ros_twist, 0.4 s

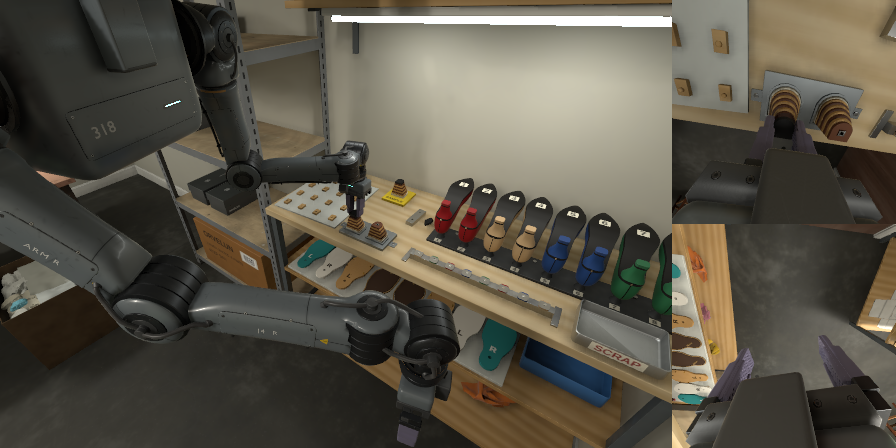R 584 -89 115, 0 0 -100, 0 -100 0, 94. L 285 490 91, 0 -1 -100, 96 -28 0, 28. Base. Camera 577 -374 699, -32 75 -59, 93 36 -4

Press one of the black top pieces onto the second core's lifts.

right_twist: {linear: {x: 0.000, y: 0.000, z: 0.000}, angular: {x: 0.00, y: 0.00, z: 0.00}}
right_gripper: {position: 0.094}
left_twist: {linear: {x: 0.000, y: 0.001, z: -0.038}, angular: {x: 0.00, y: -0.01, z: 0.00}}
left_gripper: {position: 0.000}
cmd_vel: {linear: {x: 0.000, y: 0.000}, angular: {z: 0.000}}
